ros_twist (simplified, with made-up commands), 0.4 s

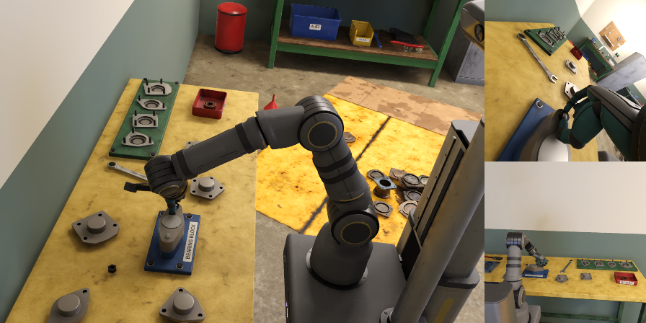R 460 -49 66, 0 -4 -100, -20 -98 4, 5, tips 10 28 91, 15 53 91, 6 38 53. Base. Camera 350 812 836, -3 -81 -58, -99 -4 11

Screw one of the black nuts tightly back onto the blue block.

twist: {linear: {x: -0.001, y: 0.000, z: 0.000}, angular: {x: 0.00, y: 0.00, z: 0.00}}
gripper: {position: 0.004}
thumb: {thumb_x: -0.022, thumb_y: -0.058, thumb_z: 0.039}
index: {index_x: -0.011, index_y: 0.051, index_z: 0.035}
middle: {middle_x: 0.000, middle_y: 0.000, middle_z: 0.000}
cmd_vel: {linear: {x: 0.000, y: 0.000}, angular: {z: 0.000}}
